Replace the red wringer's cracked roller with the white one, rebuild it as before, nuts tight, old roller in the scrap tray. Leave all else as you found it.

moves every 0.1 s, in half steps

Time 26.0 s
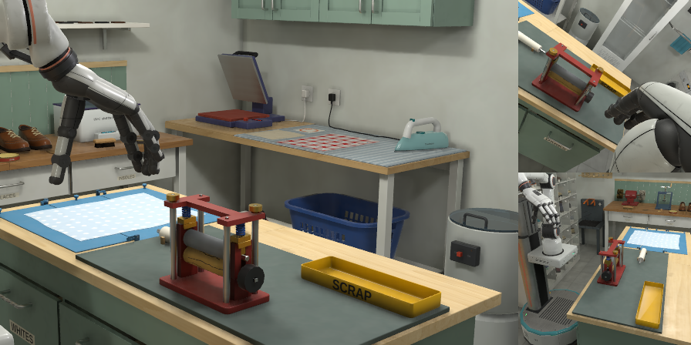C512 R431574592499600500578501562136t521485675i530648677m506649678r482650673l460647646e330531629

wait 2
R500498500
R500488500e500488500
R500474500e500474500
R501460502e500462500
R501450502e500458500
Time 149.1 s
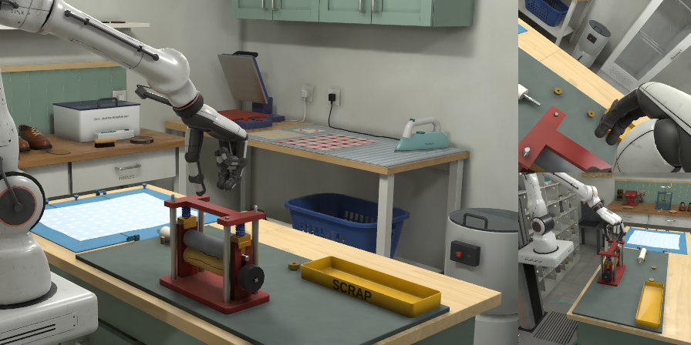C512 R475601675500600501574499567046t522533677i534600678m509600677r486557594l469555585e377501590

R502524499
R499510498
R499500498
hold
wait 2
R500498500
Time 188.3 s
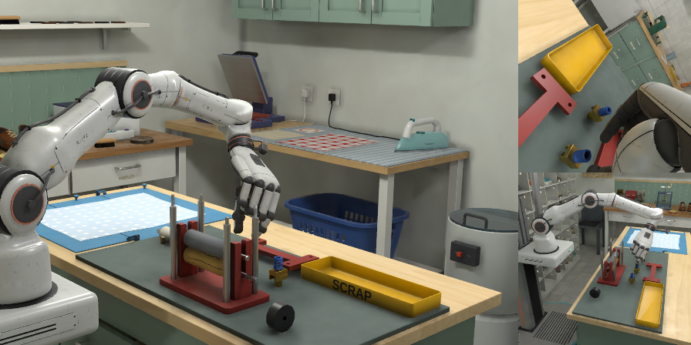C512 R494635712475594477567500426022t521536677i521597678m509561605r486557593l470556584e430548663

hold
hold
Rt501499500i500502500m500501501
Rt500488502i500515502m499501512
Rt500470503i505533503m497520548
Rt500457499i506541499m497557566
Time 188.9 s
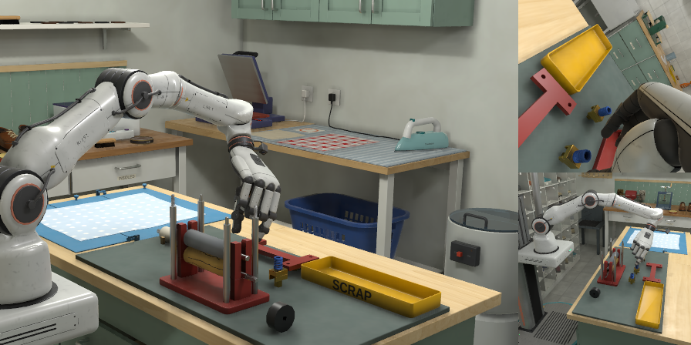C512 R494635712475594477568500426045t521523679i522615681m508563626r486557593l470556584e430549663

Rt501463496i508530497m499573553
Rt501477496i508518496m503558521
Rt500490498i506508498m503534503
Rm502517499
hold
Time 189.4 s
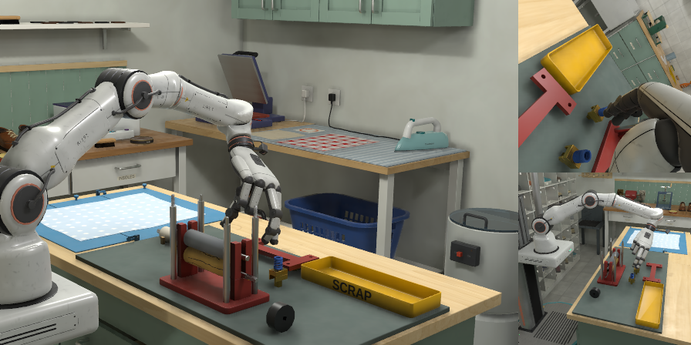C512 R494635712475594477568500426136t521484675i533648677m509647678r486557593l470556584e430549663

hold
R499480498t500506501i500491501m500493500
R499456496t500512501i500486501m500487500
R498428494500498500500t500516501i500487500m500487500
R496408493502494499500t500513500i500489500m500487500
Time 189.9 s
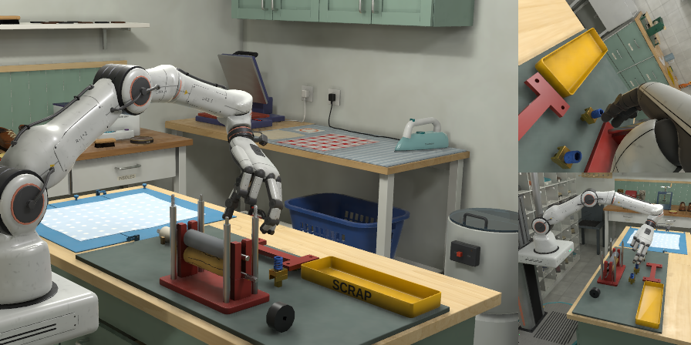C512 R494626712475594477568500427118t522497677i533635678m509637677r486557593l470556584e429545662

R490400486504482499500t500512500i500488500m500487500
R485402475506472498500t500513500i500487500m500487500
R481426468508464498500t500513500i500488500m500488500
R478450467510458497500t500511500i500488500m500488500
R475466463512456499500t500510500i500488500m500488500
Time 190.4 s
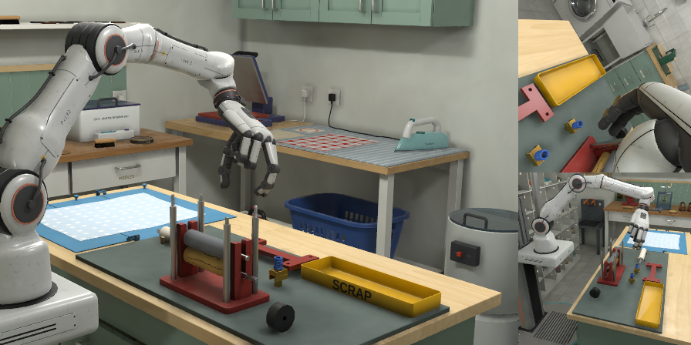C512 R491605706482596477585503448079t522516677i533615678m509617678r486557593l470556584e418523647

R474476458515452500500t500510500i500490500m500488500
R475488455515448500500t500508500i500495500m500495500
R472494452515442502500t500502500i500497500m500496500
R469498448516438504500t500502500
R468500445516434506500i500498500
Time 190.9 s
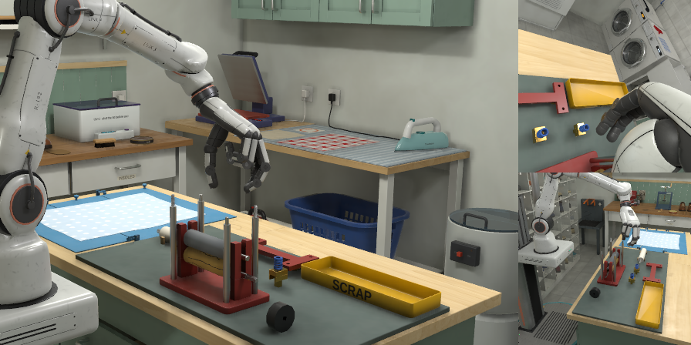C512 R484603694490598483600510499058t522526677i533605678m509606678r486557593l470556584e402505619

R470502444515436508500t500499500i501500500
R473502447513442511500t500501500i500501500
R478502456511450509500i500501500
R484510463509454510500
R487522466507460509500
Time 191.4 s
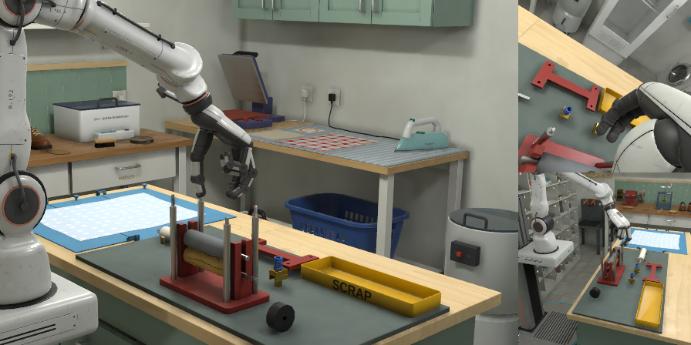C512 R476605682489599488585515551057t522527677i534605678m509605678r486557593l470556584e390501600

R488544472506468507500
R490564480504478507500
R496566487502486506500
R500552494
R499528498
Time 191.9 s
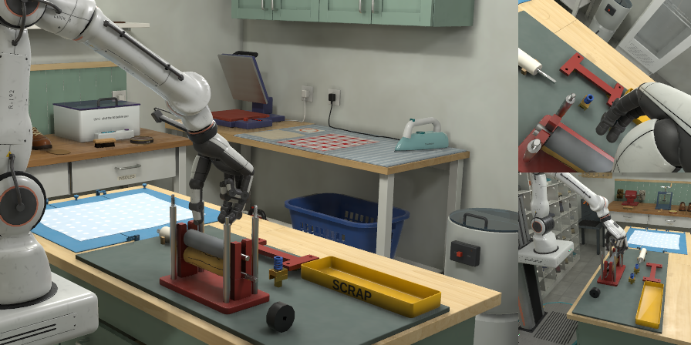C512 R474619678487598488572518567057t522527677i534605678m509605678r486557593l470556584e392501602

R498510499
hold
R499498498
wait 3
R500500500
hold
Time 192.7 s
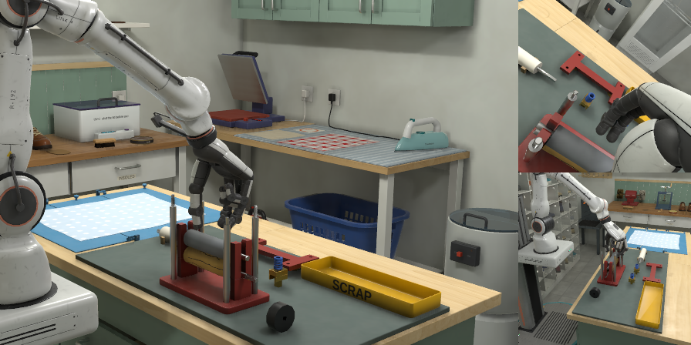C512 R474621678487598488573518566057t522527677i534605678m509605678r486557593l470556584e393501603

hold
hold
R498510499
R495524497
R495540497
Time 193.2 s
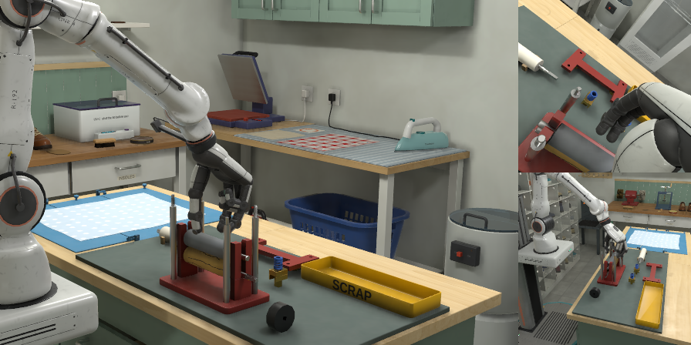C512 R474624678487598488573518566057t522527677i534605678m509605678r486557593l470556584e394501603

R497546497
R498542499
R498526499
R498512499
R499502498
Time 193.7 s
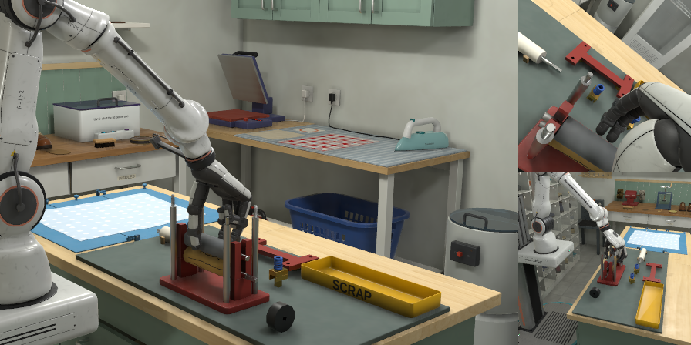C512 R473633677487598488572518567057t522527677i534605678m509605678r486557593l470556584e398502607

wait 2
Rt500503500i500497500m500498500
Rt500508500i500492500m500492500
Rt500512500i500488500m500489500
Rt500511500i500488500m500489500
Rt500510500
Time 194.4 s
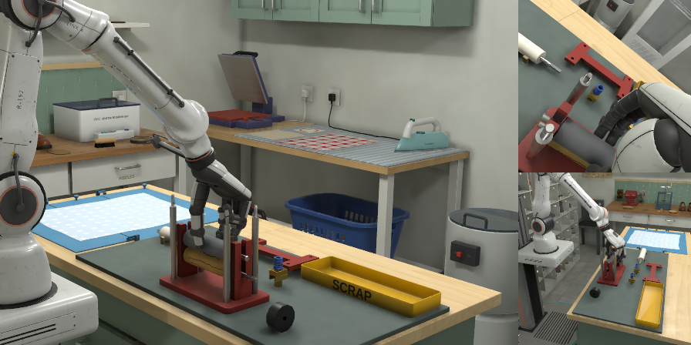C512 R474632678487598488573518567037t522537677i534595678m509595678r486557593l470556584e398502607

Rt500505499i499497499m500498499
Rt502522493i498490496m499491496r500500497l500500497
Rt503537486i497482493m499483492r500500496l501501496
R499498498t504540484i497479493m499481492r500500496
R499488498t504541485i498477494m499479492r500500496l501501496
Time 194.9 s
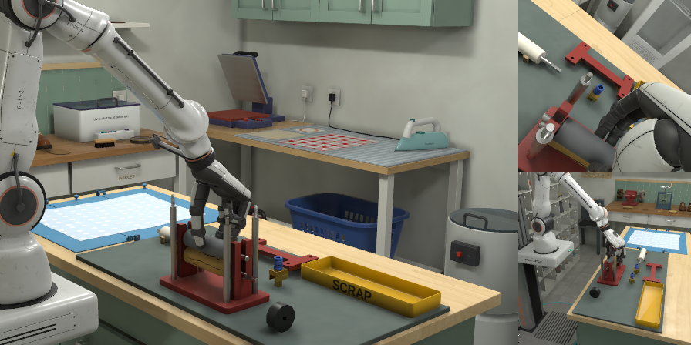C512 R473633677487598488572518567033t521540676i533594678m509594677r486557589l470556581e398502607

R500478500r500500496
R500468500i497477493r500501496l500501497
R498464499r500501496l500501497
R499460498
R499460498r499501496l500501497
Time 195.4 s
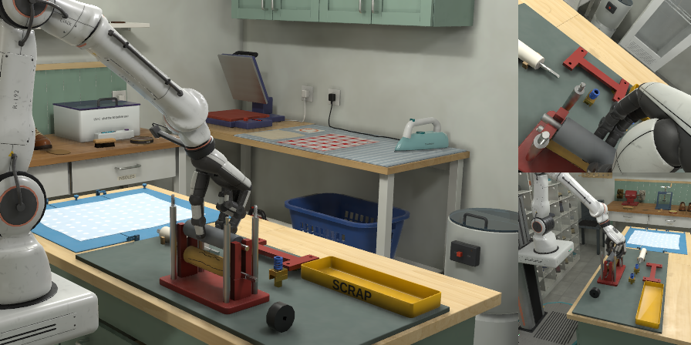C512 R473626678487598488573518566033t521539676i533594678m508594678r486558583l470558576e394501604

R499452498
R500436500
R497420503i498478493r500502498l500501498
R491406511502500499500
R476410527501500498500
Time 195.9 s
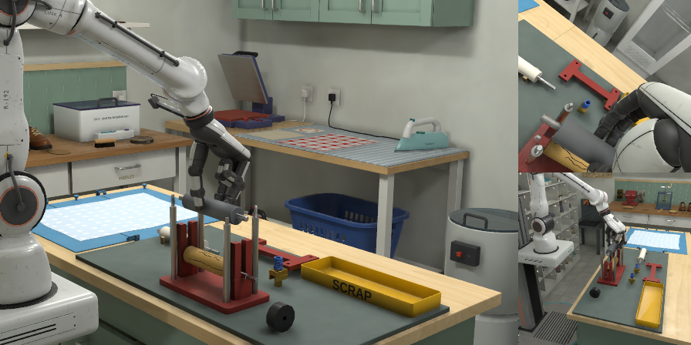C512 R473608679487599489573517566033t521539676i534593678m508594678r486560580l469560572e387500598

R461432546501498498500
R448460566503498497500
R437484580505500496500
R432498585505500496500
R434504585505500496500
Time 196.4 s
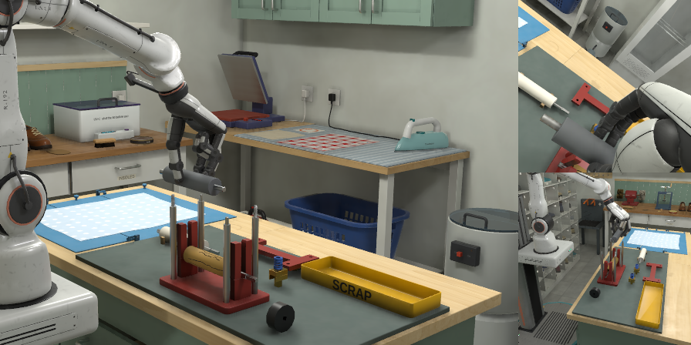C512 R458599697492599492573512567033t521539676i534593678m509594678r486560579l469560572e385500596

R434504585507500496500
R434506585507500496500
R432510585507498496500
R434514583507498496500
R435528580507500496500
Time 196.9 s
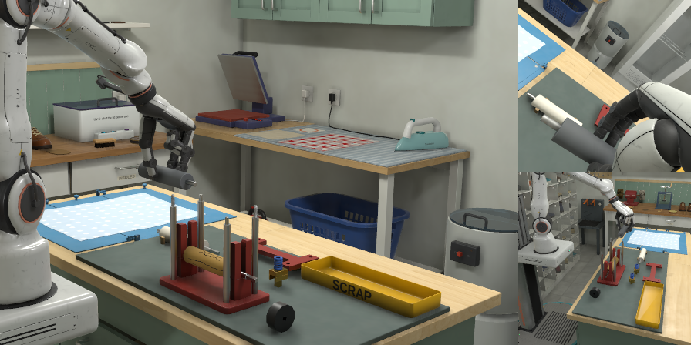C512 R441602720496600497573505568033t521539676i534593678m509594678r486560579l469560572e389501605

R442544574507500496500
R453566561505500496500
R463582548506500498500
R477596529
R487602514504500499500
